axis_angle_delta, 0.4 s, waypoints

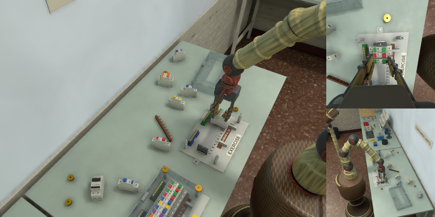R 412 -179 86, 0 0 -100, -98 21 0, 43. Base. Camera 390 632 975, 23 -63 -74, -94 -34 0

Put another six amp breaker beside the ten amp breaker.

position: -0.2 0.1 -2.2; rotation: -0.60 -0.80 0.09 0.2; gripper: 3.3
base: 0.0 0.0 0.0
